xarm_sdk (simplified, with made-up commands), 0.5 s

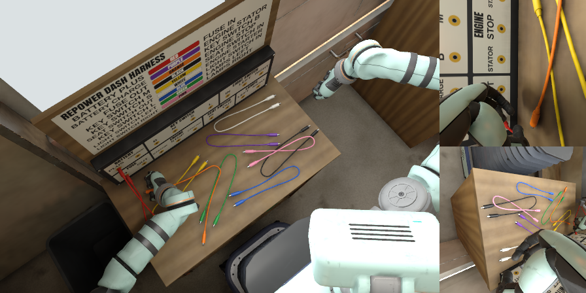R 459 -368 166, 56 -31 -77, -22 84 -50, 11, tips 14 23 90, 15 56 91, 5 37 62. L 534 215 37, 23 55 -80, -93 38 -1, 11, tips 14 -22 90, 15 -54 91, 5 -36 62. Base. Camera 242 160 1075, 25 -18 -95, -60 -80 0
right.set_servo_cartesian([458.6, -367.8, 166.1, -147.1, 24.1, -150.8])
right.set_gripper_position(112)
right.move_thumb(14.1, 23.0, 90.3)
right.move_index(14.6, 55.9, 91.3)
right.move_middle(5.3, 36.6, 62.4)
left.set_servo_cartesian([533.6, 215.2, 36.6, -179.5, 36.9, -111.7])
left.set_gripper_position(113)
left.move_thumb(13.9, -22.0, 90.1)
left.move_index(14.6, -54.2, 91.3)
left.move_middle(5.1, -36.4, 61.7)
base.move(0.0, 0.0, 0.0)

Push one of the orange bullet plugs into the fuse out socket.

right.set_servo_cartesian([458.4, -367.8, 166.3, -147.1, 24.1, -150.8])
right.set_gripper_position(110)
right.move_thumb(14.2, 22.9, 90.3)
right.move_index(14.6, 56.0, 91.3)
right.move_middle(5.0, 36.6, 63.0)
left.set_servo_cartesian([533.3, 215.3, 27.9, -179.3, 37.2, -111.7])
left.set_gripper_position(102)
left.move_thumb(13.9, -23.6, 89.9)
left.move_index(14.7, -55.9, 91.9)
left.move_middle(5.1, -36.5, 62.9)
